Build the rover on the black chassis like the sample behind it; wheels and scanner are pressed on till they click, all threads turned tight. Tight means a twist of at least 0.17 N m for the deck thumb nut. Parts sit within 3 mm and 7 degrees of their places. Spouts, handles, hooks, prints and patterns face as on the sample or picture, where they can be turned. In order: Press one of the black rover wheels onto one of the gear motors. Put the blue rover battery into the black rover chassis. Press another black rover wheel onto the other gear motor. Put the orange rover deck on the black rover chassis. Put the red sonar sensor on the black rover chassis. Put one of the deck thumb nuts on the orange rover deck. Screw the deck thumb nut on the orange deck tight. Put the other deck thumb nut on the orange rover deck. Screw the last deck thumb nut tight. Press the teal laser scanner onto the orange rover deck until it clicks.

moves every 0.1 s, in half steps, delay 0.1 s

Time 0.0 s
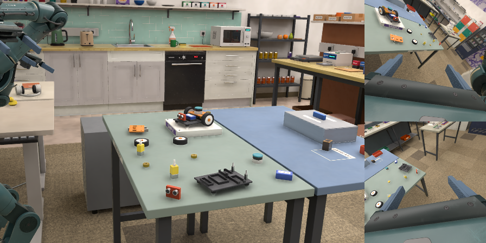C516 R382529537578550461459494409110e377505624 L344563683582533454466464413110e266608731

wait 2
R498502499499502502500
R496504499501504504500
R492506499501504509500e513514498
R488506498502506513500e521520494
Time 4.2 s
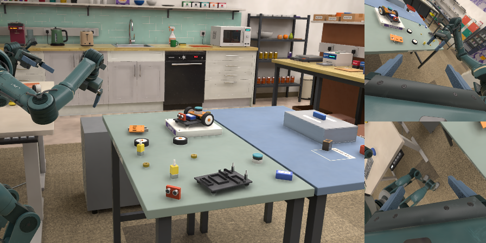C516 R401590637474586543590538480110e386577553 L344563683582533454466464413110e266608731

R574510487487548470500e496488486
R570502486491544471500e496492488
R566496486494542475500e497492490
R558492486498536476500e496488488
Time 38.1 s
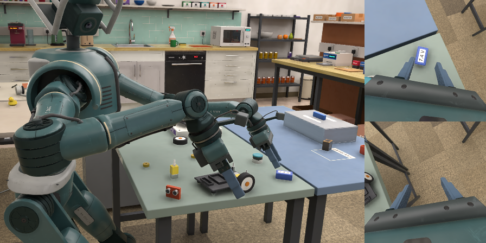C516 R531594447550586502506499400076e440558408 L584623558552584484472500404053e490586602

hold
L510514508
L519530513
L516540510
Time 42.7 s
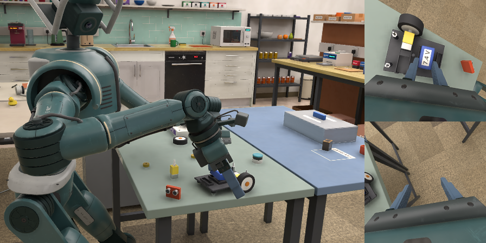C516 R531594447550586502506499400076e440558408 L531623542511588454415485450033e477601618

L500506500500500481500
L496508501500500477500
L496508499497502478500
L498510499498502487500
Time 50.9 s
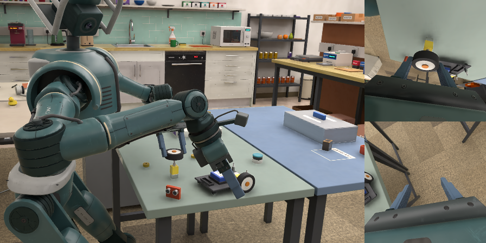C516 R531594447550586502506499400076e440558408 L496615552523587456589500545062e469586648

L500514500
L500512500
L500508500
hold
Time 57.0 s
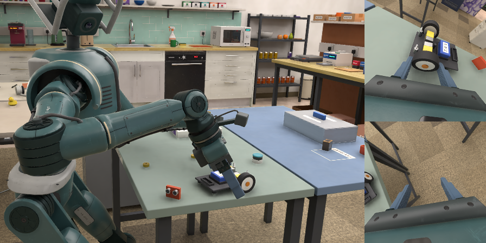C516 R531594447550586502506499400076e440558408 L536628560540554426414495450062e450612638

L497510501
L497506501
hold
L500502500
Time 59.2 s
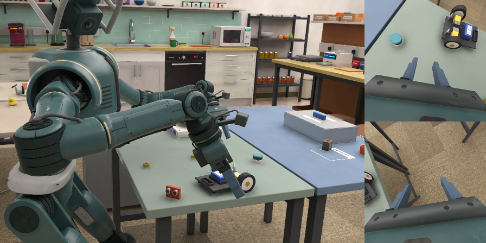C516 R531594447550586502506499400076e440558408 L543613602532583453418500443033e459590654

L508504526509498505500
hold
hold
hold
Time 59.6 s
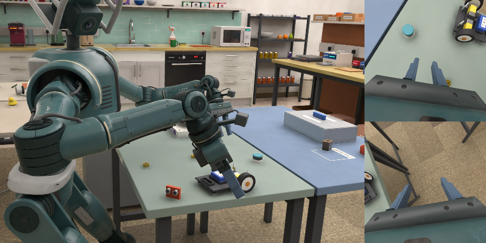C516 R531594447550586502506499400076e440558408 L544613607530586458418501443033e460588654

hold
B500500501
B496503508
B489509521
B480516536
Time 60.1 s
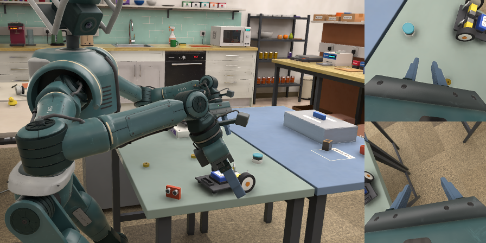C516 R532595451550587504508500400076e441558410 L540614611531586459420501440033e455588657

L497500503 B472521548
B466524559
B462527567
B459529572
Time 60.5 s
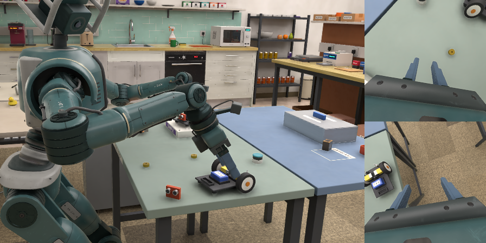C516 R530595482549587512525499403076e448558426 L512614641537586465431501428033e420588671

B458530573
B460529571
B463526566
B468522557
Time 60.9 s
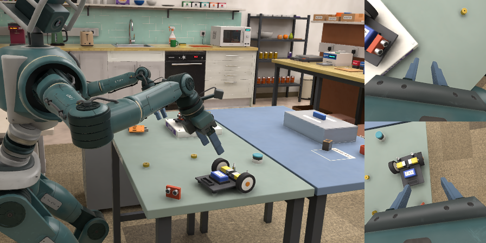C516 R521594520545587522545499411076e453558448 L469614672544586474448501415033e374588681

B474519547
B482514533
B490508518
hold
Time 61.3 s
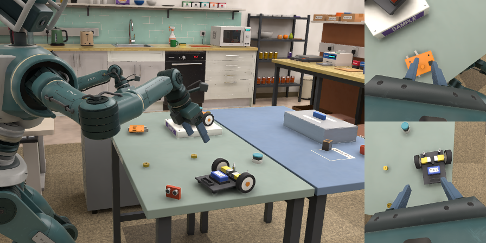C516 R513594538543586527554499416076e454558459 L445614683547586478457501410033e349589682

hold
hold
hold
hold
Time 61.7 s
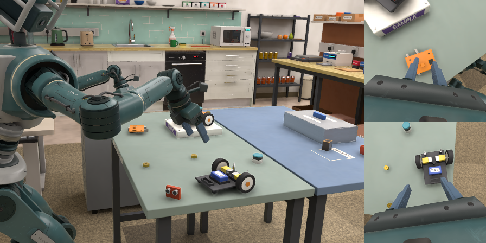C516 R514594538543586527554499416076e454558458 L446614683547586478457501410033e350588682

hold
L497516501
L494530504
L494538504498500499500
L497534503
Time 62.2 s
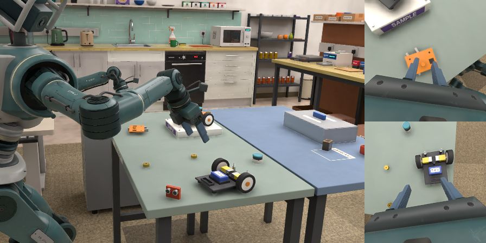C516 R514594538543586527554499416076e454558458 L445618683547586478457500410033e348590682

L499522502
hold
hold
hold
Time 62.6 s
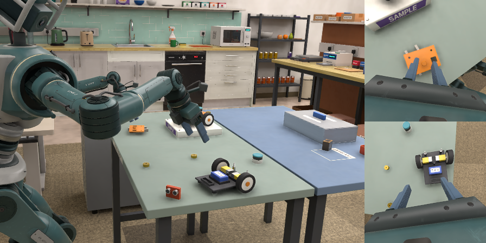C516 R514594538543586527554499416076e454558458 L445622683547586478457500410033e348591681

hold
hold
L503498499
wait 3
L505514497500498500500
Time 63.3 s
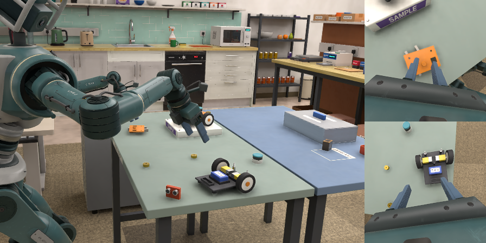C516 R514594538543586527554499416076e454558458 L446621683547586478457500410033e348591681

L510530495500496500500
L508538494
L503536497
L500522500
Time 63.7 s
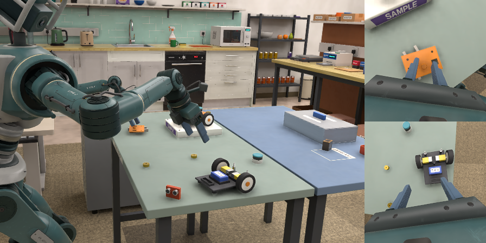C516 R514594538543586527554499416076e454558458 L447628682547586479459500409033e349593680

hold
L500500500
L500500500500500500477
hold
hold
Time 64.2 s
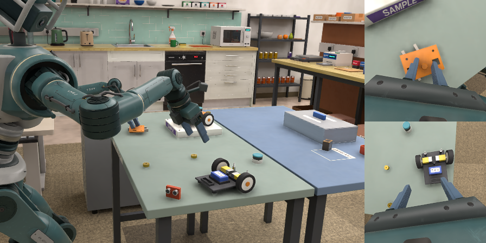C516 R514594538543586527554499416076e454558458 L447629682547586479459500409025e348594679

hold
hold
hold
L500500500500500500494
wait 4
L503482497499496502500
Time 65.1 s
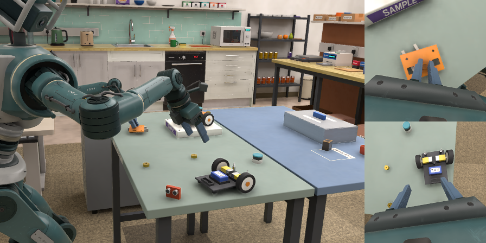C516 R514594538543586527554499416076e454558458 L447629682547586479459500409015e349594679

L510462489501492503500
L531450470501482503500
L555452451501470504500
L573456434502458507500
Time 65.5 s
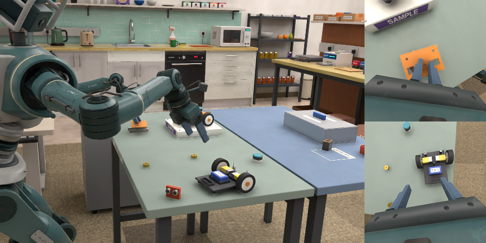C516 R514594538543586527554499416076e454558458 L454620676547587485471499404015e355592679

L580460426503452505500
L583464423501450503500e603504457
L584466421500448500500
L586472421501448498500
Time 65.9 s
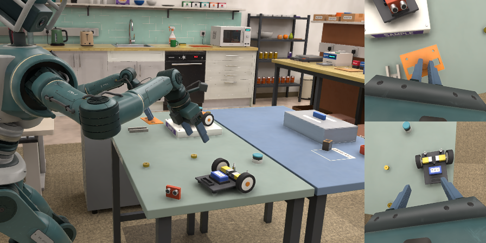C516 R514594538543587527554499416076e454558458 L471612660547588504508500400015e378592671

L583474423501450496500
L578478427502454494500e592462440
L569484435502458494500e576444456
L550492453502468494500e555450470
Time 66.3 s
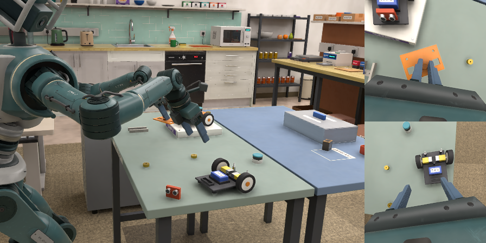C516 R514594538543586527554499416076e454558458 L488608644545587522542501409015e398584658

L529500472499480496500e530470481
L513504487499492497500e513486492
hold
L500500500
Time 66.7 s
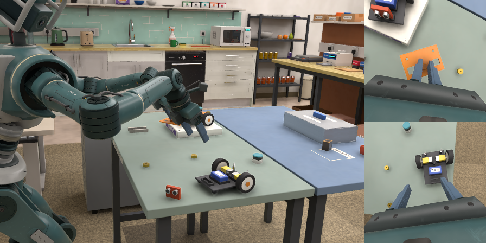C516 R514595538542587527554499416076e454558458 L492608640544586526550500413015e402580655

hold
B500499499
B502497492
B504492479
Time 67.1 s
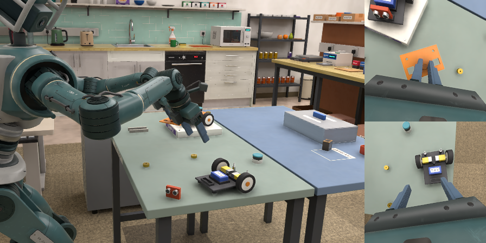C516 R514594536543586526553499416076e453558457 L493608639545586525549500413015e403580655

B507485464
B509479451
B511474440
B511471433
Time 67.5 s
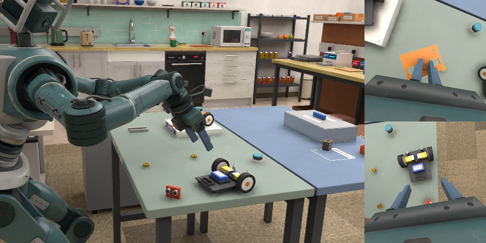C516 R517594510546586520541499409076e446558441 L511608615548586519536500407015e423580643

B512470429
B512470427
B512471430
B511473435
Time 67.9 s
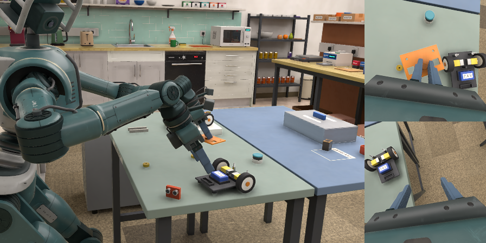C516 R514594469549586510521499402076e429558417 L530608572551586508515500401015e451580619

B509477444
B508482455
B506487468
B503493483
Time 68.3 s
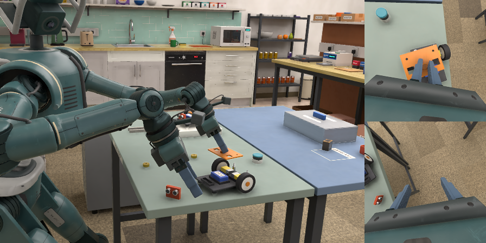C516 R507595443550586503507500400076e416558403 L538608543551586501501501400015e466580601

hold
hold
hold
hold
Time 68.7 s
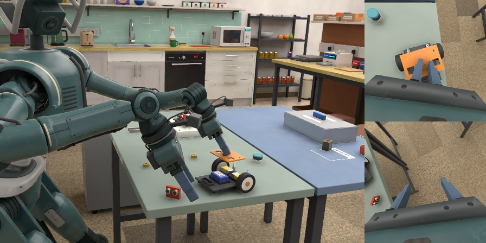C516 R507594442550586502506499400076e415558403 L538608542551586500500500400015e467580600

hold
hold
L513506506
L526512511500502500500
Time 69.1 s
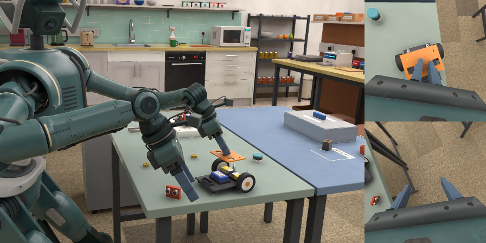C516 R507594442550586502506499400076e415558403 L539608542551586500500500400015e467580600

L533522513
L533532513
L523538508501502498500
L511536504
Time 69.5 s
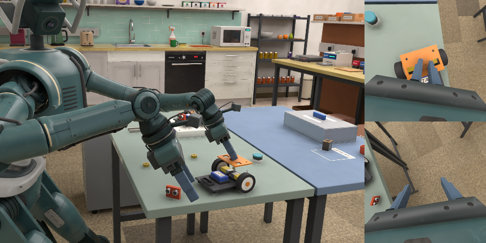C516 R507594442550586502506499400076e415558403 L546615545551586500499500400015e467580599

L504528501
L499518502
L500514500
L500514500
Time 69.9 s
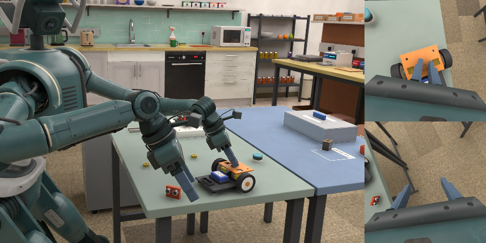C516 R507594442550586502506499400076e415558403 L546619545552585500499501400015e466582599

hold
hold
L500500500
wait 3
L499500502
hold
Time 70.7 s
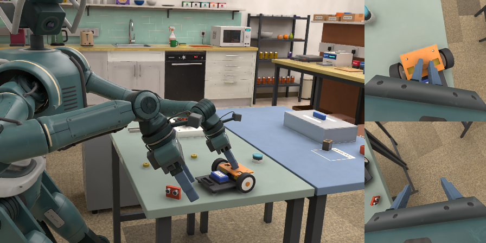C516 R507594442550586502506499400076e415558403 L546621545552585500499501400015e466583599

hold
hold
L500506500
L500510500
L500510500
